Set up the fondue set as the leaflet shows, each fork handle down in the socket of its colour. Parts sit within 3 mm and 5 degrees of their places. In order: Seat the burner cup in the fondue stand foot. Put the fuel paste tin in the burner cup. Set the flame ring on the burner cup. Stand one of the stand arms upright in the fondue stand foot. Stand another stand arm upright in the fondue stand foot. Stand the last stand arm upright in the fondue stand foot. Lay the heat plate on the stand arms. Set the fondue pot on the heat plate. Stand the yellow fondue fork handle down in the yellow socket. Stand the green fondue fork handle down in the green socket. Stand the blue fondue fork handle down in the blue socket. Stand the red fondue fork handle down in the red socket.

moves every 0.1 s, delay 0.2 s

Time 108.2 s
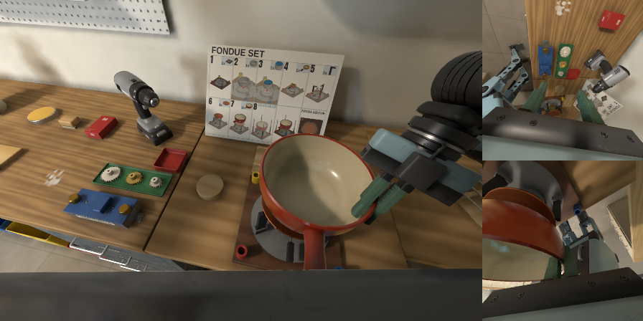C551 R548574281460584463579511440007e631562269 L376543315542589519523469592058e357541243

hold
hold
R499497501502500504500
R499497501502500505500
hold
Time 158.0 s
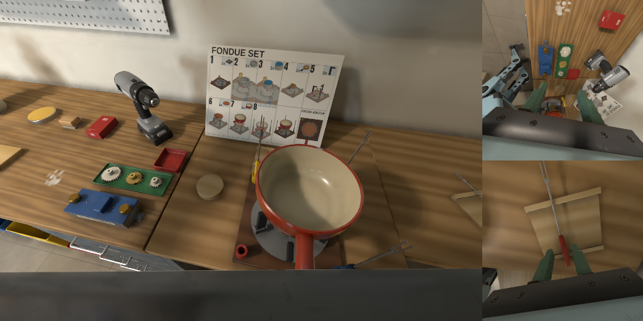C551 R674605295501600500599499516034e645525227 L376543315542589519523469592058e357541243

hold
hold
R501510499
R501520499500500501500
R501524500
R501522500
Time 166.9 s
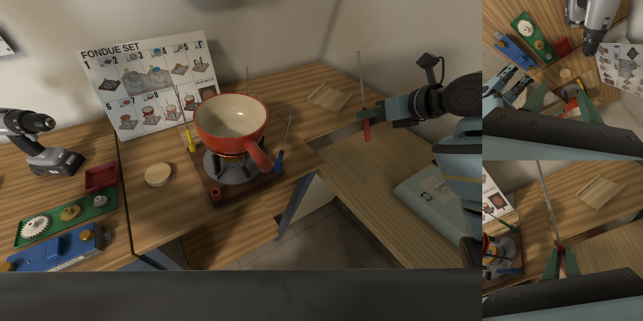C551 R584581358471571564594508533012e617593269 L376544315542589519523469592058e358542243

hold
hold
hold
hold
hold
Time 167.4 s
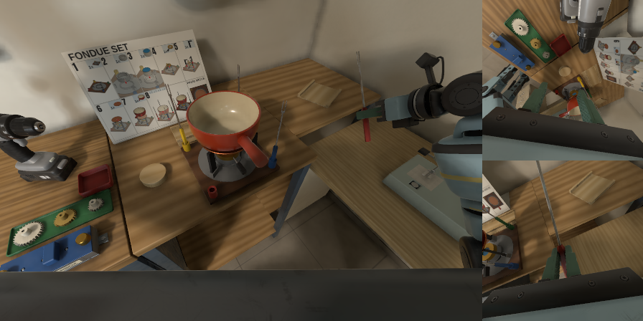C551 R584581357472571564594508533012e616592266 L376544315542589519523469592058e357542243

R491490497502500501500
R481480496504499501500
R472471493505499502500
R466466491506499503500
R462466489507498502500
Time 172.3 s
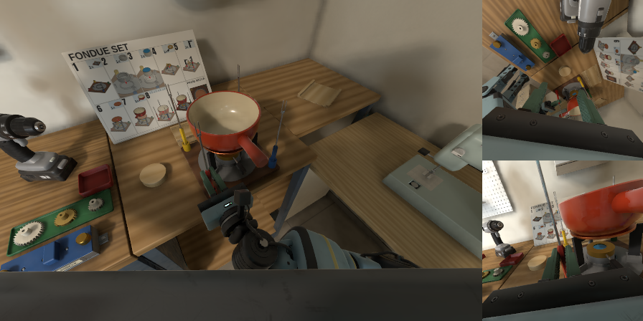C551 R479595320450499587587500550012e581615263 L376544315542589519523469592058e357542243

R500511500
R500510500
R500506500
hold
hold
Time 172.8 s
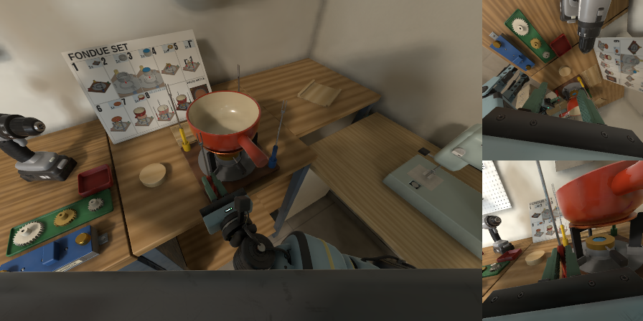C551 R480601320450499587587500550012e582616261 L376543315542589519523469592058e357542243

R500500500500500500516
hold
hold
hold
hold
hold
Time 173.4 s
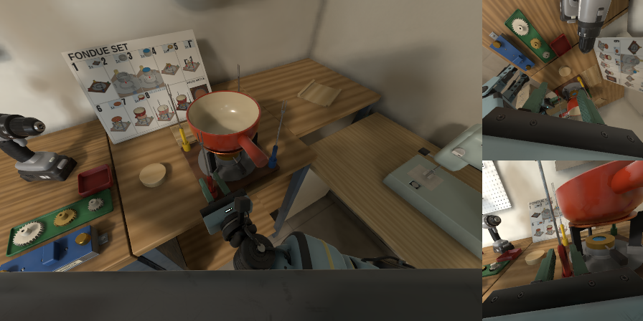C551 R480601320450499587587500550028e582616261 L376544315542589519523469592058e357542243

hold
hold
R507500490
R515502482499500499503
R528508487497502495500e526496491
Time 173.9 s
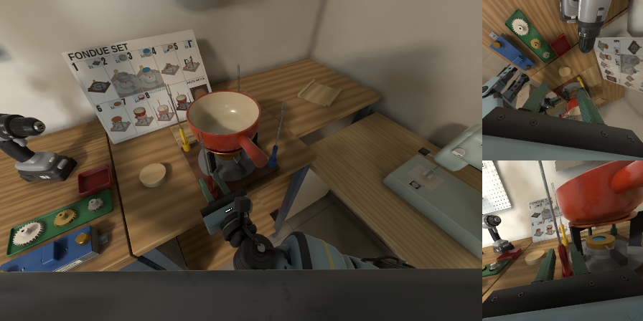C551 R480601320450499587587500550028e582616261 L376544315542589519523469592058e357542243

R540513498495504491507e534489497
R547514511493505488500e537483502
R549513521493506486505e535480506
R549509526494507485500e532477509
R549506527494507485506e530475510
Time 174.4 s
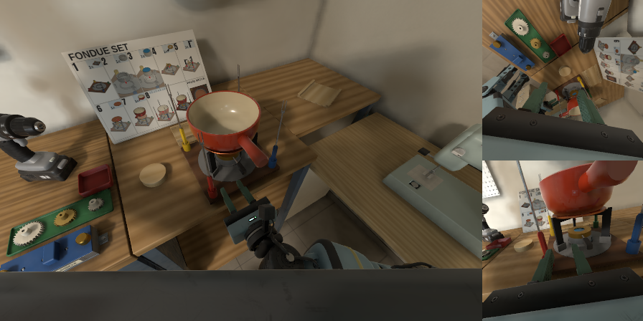C551 R497606317455512589589493546035e597612258 L376544315542589519523469592058e357542243

R550501527495507485500e528473510
R550499527495507486506e526473509
R549495527495507486500e524472508
R549492526495507487505e523470507
R549489524494507487500
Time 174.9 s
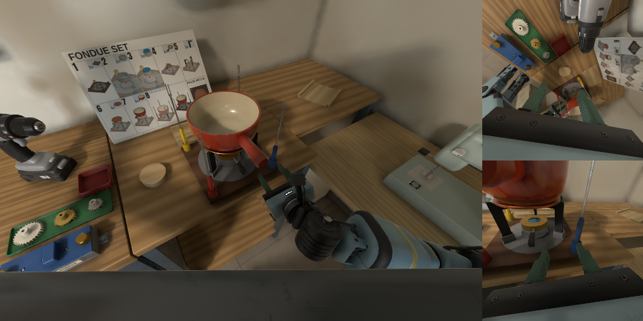C551 R524609331473532591589472536052e614598262 L376544315542589519523469592058e357542243

R549486522494506487500
R549483519493506488500
R548481517493506489503
R547477515493505490500e518467499
R547474513492504491500
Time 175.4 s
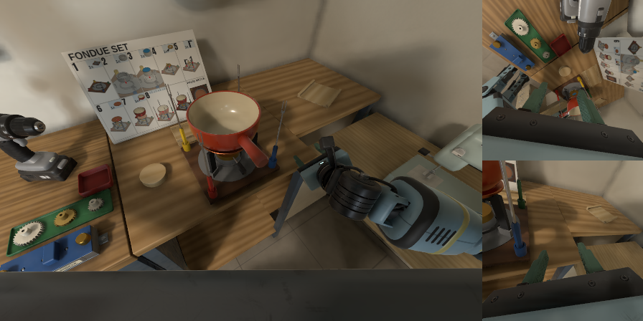C551 R552602344493546588583454530057e626581265 L376544315542589519523469592058e357542243

R545471509491503492500
R542468504490502493500
R538465499490500494500
R534462494490498495500
R529462489491497496500
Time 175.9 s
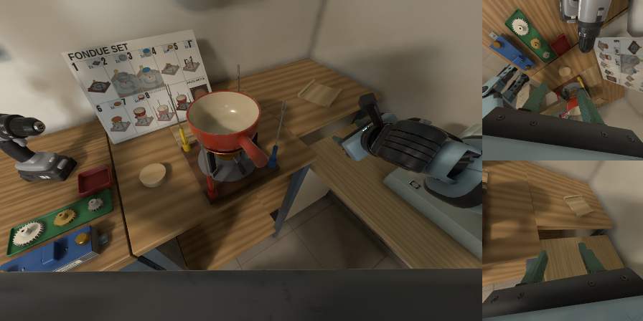C551 R577587350508560580577445534060e636563262 L376544315542589519523469592058e357542243

R523465486492496497500
R516474488494496498500
R510483491496497499500
R505492496
R501498499
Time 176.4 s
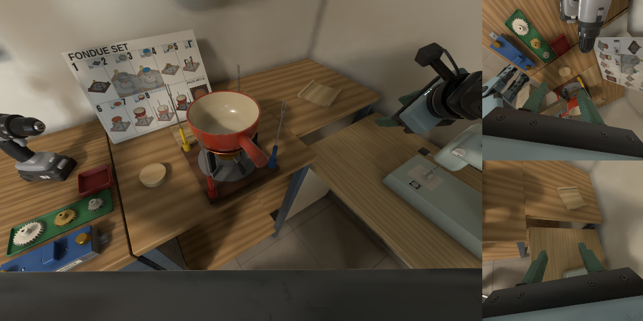C551 R592568345508571570570446547060e641551255 L376544315542589519523469592058e357542244

hold
hold
hold
hold
hold
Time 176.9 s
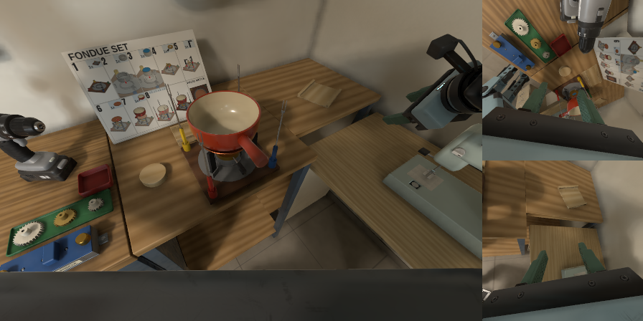C551 R593566343507572569570447548060e642550254 L376544315542589519523469592058e357542243

hold
hold
hold
hold
hold
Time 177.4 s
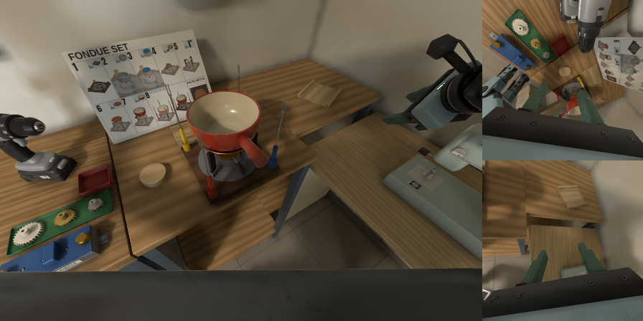C551 R593566343507572569570447548060e642550254 L376544315542589519523469592058e357542243

done
